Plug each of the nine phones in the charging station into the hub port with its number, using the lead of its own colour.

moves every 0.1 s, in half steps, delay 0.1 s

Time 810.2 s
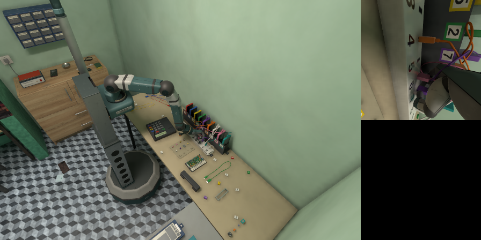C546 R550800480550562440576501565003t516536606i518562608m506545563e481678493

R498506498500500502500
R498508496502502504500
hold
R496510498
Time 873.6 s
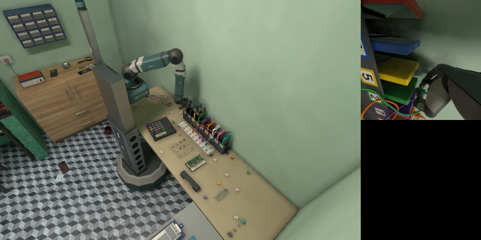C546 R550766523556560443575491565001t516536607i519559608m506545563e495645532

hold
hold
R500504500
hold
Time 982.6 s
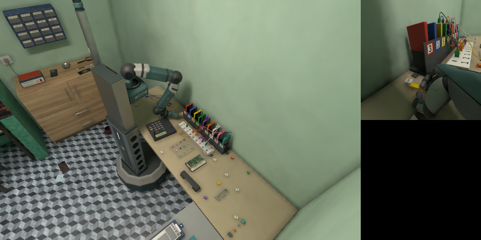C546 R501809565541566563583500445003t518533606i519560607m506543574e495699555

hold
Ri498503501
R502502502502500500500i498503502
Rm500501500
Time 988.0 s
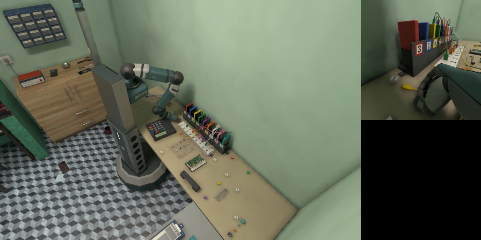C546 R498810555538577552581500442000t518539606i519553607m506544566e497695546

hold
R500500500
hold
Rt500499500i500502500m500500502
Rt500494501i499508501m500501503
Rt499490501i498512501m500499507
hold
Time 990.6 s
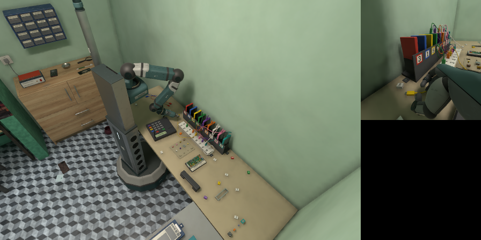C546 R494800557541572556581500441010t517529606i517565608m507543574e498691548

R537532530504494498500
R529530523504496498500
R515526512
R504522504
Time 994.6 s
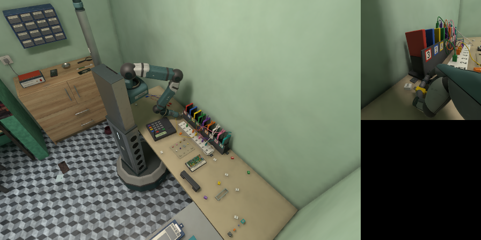C546 R501801563542567561582501442001t518536607i519558608m507545563e498689552

R491410457489508527500t502523483i504478484
R499404450484508538500
R504404445483506546500
R506406441485504548500
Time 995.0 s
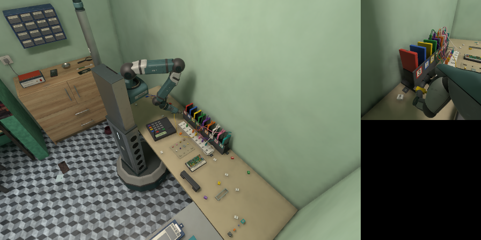C546 R499785554532578554578511438001t518536607i519559608m507545563e498664545

R506406439487502548500
R506404441491502547500
R508404441492500543500
R514404440491490529500
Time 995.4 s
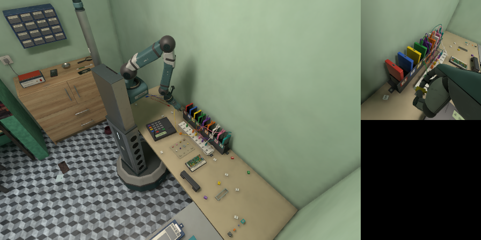C546 R499765542504589546568531434000t518537607i519559608m507545563e480622534

R520404442487482513500
R526406445484470498500
R533408450476460484500
R535410454471456477500
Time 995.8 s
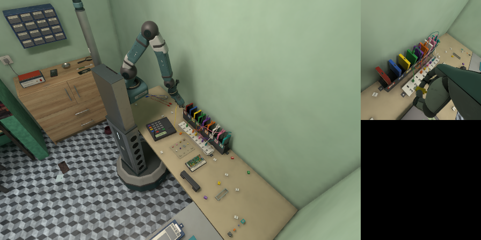C546 R502744529488592537573533440000t518537607i519559608m507545563e456603530

R536412456467456477500
R536422460466456481500
R535438468464456484500
R535468484462450486500
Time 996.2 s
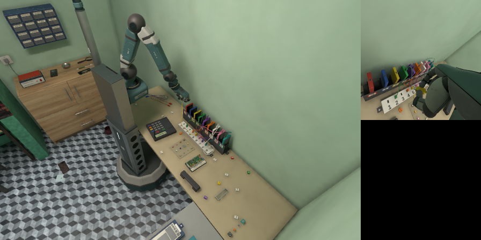C546 R509726519495599511593508463000t518537607i519559608m507545563e440596532

R534498500459446488500
R533522513459444490500
R532534521457444492500
R531538523457446490500
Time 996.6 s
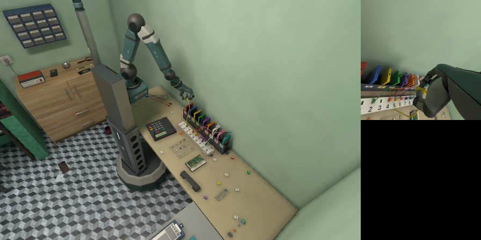C546 R518724517508597477600494507000t518537607i519559608m507545563e445598532

R531540523455446491500
R533544525455448489500
R537552528455450489500
R542566534465460492500
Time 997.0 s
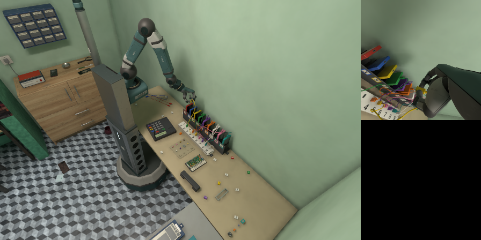C546 R525732520525585455590496543000t518537607i519559608m507545563e457603533

R544582540477470494500
R544586540489480495500
R542584536496488498500
R533570531500492500500
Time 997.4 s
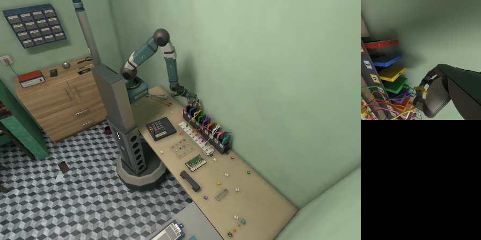C546 R535748527541574447577503563000t518537607i519559608m507545563e477619535

R525554524
R516542518502498500500
R511532513500498500500
R507518509500498500500
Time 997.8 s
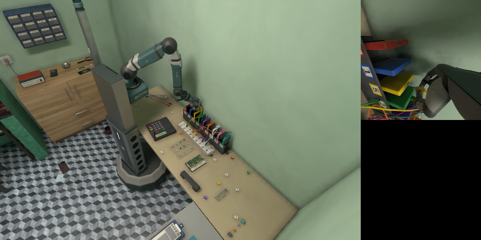C546 R541761532543574448575503566000t518537607i519559608m507545563e486631538

R505508506
hold
hold
hold
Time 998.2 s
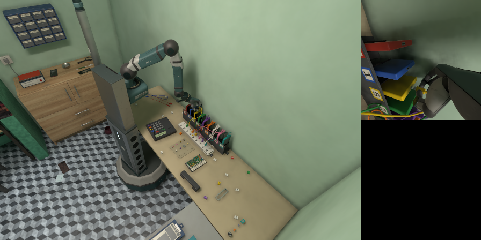C546 R543764533544574449574503567000t518537607i519559608m507545563e488634538

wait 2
R498504500504502500500
R496508500506504499500
R496508500
R498506500
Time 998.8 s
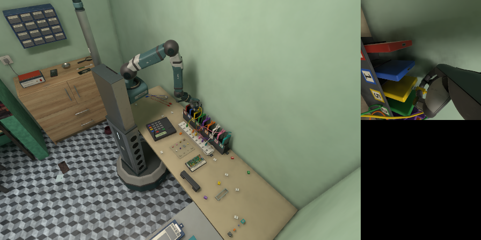C546 R542765533543575450575501566000t518537607i519559608m507545563e488635538

R500504500
hold
R502502500
hold
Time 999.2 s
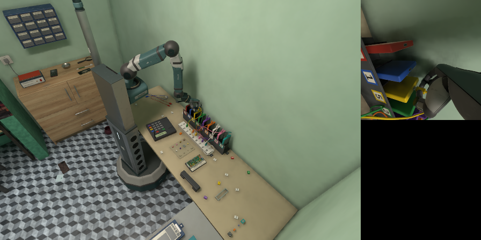C546 R542765533543575450575501566000t518537607i519559608m507545563e489635538

R502502498
hold
hold
Rt501521484i504479484
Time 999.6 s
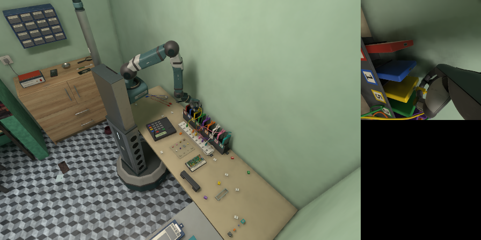C546 R542766533543575450575501566000t518537607i519559608m507545563e489636538

R500502500t500518487i503482487
R498502500t500516489i503483489
R498502502t500514490i503485490
R496502502t500513491i502486491
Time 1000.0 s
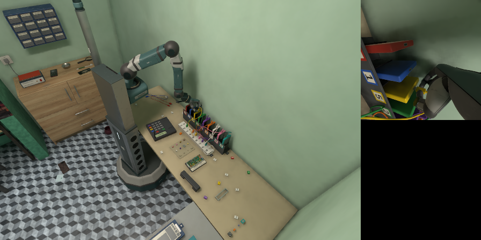C546 R542766533543575450575501566000t517537606i519559608m507545563e489636538

Rt501513492i503487492
R496502500t501512493
Ri500488493
R498502502t502511494
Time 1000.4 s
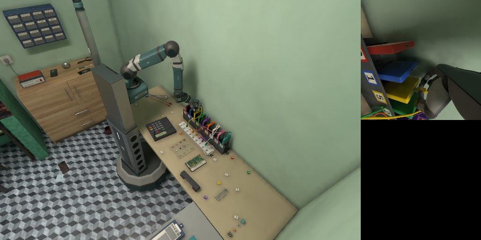C546 R542766533543575450575501566000t515536606i520559608m507545563e489636538

hold
hold
Rt503510495
hold
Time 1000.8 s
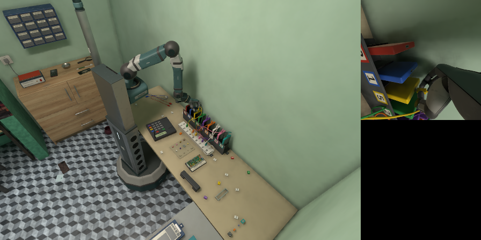C546 R541766533543575450575501566001t514536606i518559608m507545563e489636538

hold
R500498500t504515491i504484489
R500496500t504518489i504482487
R502494500t504519489i504481487
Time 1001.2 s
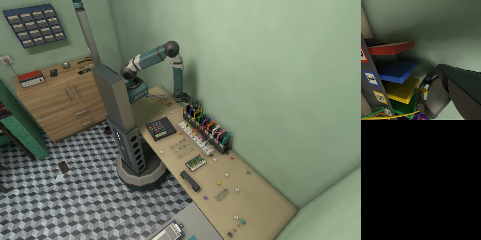C546 R541766533543575450575501566001t515536606i518558608m507545563e489636538

R502494500
hold
R500496500
hold
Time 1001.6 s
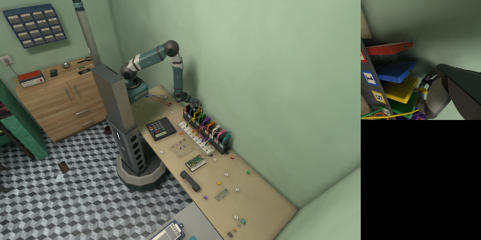C546 R542765533543575450575501566001t515536606i519559608m507545563e488635538

hold
hold
R498500502507506489500
R496500502514510480500
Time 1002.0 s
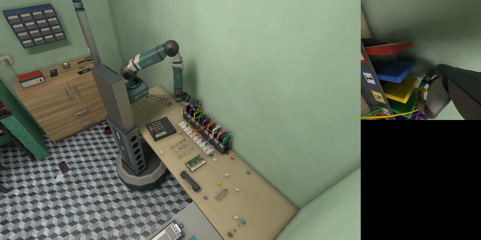C546 R542765534544575450576499565001t515536606i519559608m507545563e488635538

R498502500511508487500
R500502500
R500502500
R500502500500500498500
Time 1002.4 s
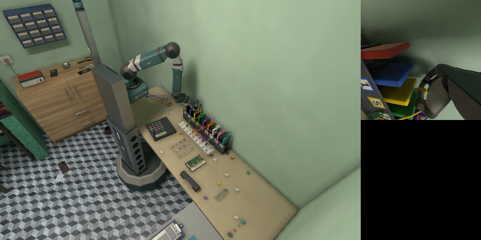C546 R541765534547575453578489562001t515536606i519559608m507545563e490638538

hold
R500500500500500500500
hold
hold
hold
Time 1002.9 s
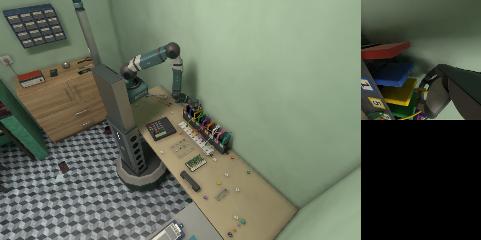C546 R541765534548574453578489562001t515536606i519559608m507545563e490638538

R498502500
R498504500
R500504500t505519489
hold
hold
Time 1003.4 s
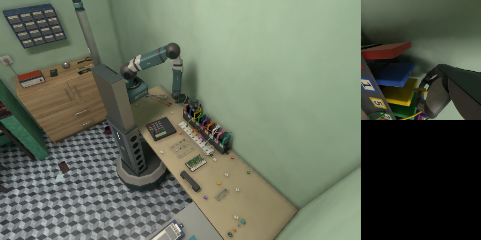C546 R541766534548574453578489562001t515536606i519559608m507545563e491639538

R502502500
hold
hold
R502502500
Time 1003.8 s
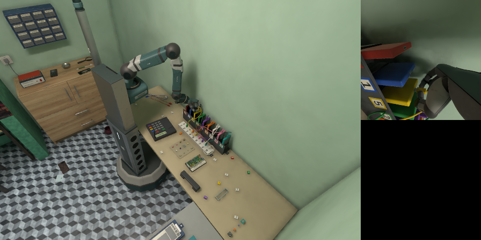C546 R541766534548574453578489562001t515536606i519558608m507545563e491639538

R504502500
hold
hold
hold
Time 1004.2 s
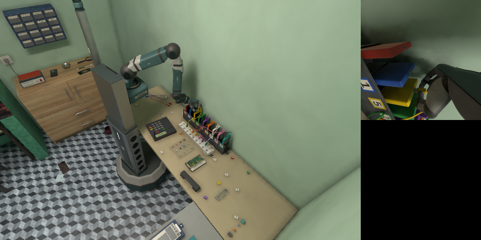C546 R542766534548574453578489562001t515536606i519558608m507545563e491639538

hold
hold
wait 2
R498500500
R496498500
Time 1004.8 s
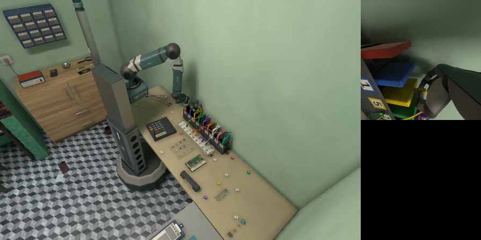C546 R542766534548574453578489562001t515536606i519558608m507545563e491639538

R498496500
hold
R500496500
R500498500
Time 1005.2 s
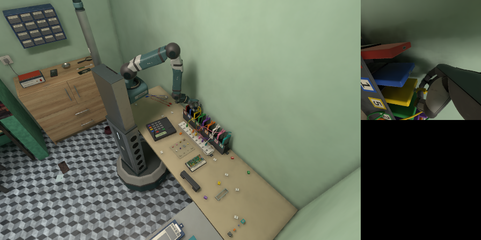C546 R541766534548574453578489562000t516536606i519559609m507545563e490639538

hold
hold
hold
hold
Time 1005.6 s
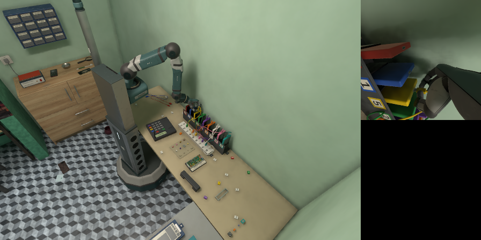C546 R541765534548574453578489562000t516536606i519559609m507545563e490639538

R500502500
R500504498
Rt506519489i504481486
R498502500
R498504500
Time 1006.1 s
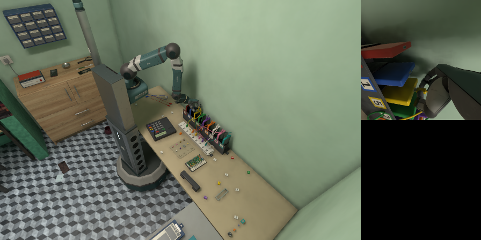C546 R541766534548574453578489562001t516536606i519559609m507545563e491639538

R500504500498498498500
R502504500500500500500t502520487i504482488
R502504500504502504500
hold
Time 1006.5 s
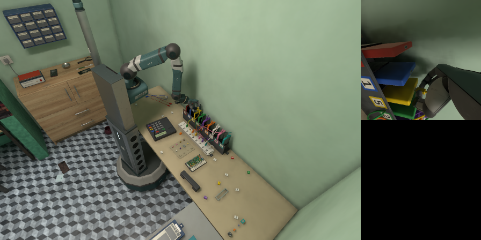C546 R541766533548574453578489561001t518536607i518558608m507545563e491639538

R498504500500500500500
R498504500498498498500
hold
R500502500
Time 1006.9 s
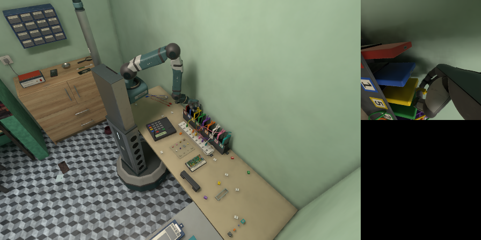C546 R541766534548574453578489561001t518536607i518558608m507545563e491640538

hold
hold
R500502502496498504500
R500502502493494507500
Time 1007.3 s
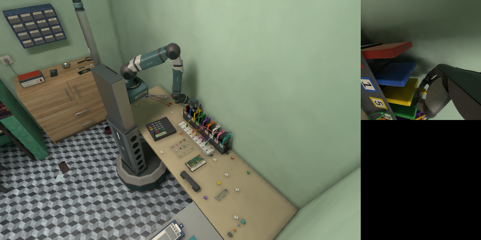C546 R541766534547574453578489562001t518536607i518558608m507545563e491640538

R500504502492494505500
R500504502496496500500
R498504500500500500500
R498504500502502502500
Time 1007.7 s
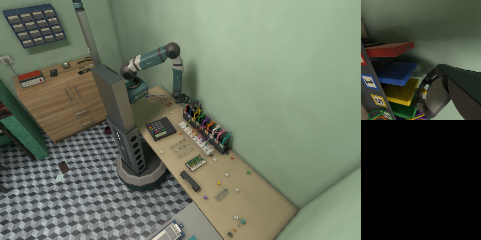C546 R541766534547574452576493564001t517536607i518558608m507545563e490639539

R500504498502502504500
R500506498502502504500
hold
R500506500500500498500
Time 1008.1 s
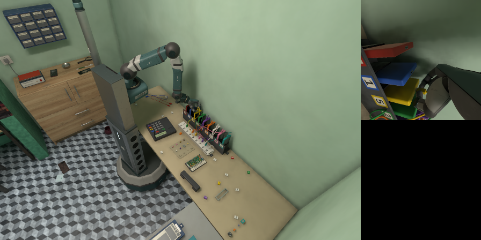C546 R541767534545575452577494563001t517536607i518558608m507545563e490638538

R500506500498498498500
hold
hold
hold
R502506500498498498500
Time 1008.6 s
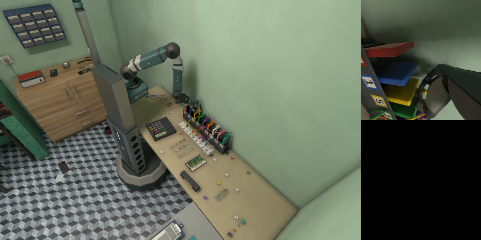C546 R541767534546574452577493564001t517536607i518558608m507545563e490639538

R502506500496498496500
R504506500
R504506498
R504506498502502502500
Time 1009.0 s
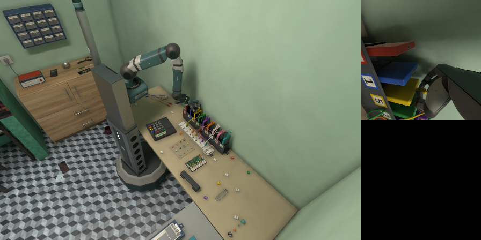C546 R542767534548573451576493565001t517536607i518558608m507545563e491640539

R502506498502502504500
R502506498502502504500
R502506498500500500500
R500506500498498498500
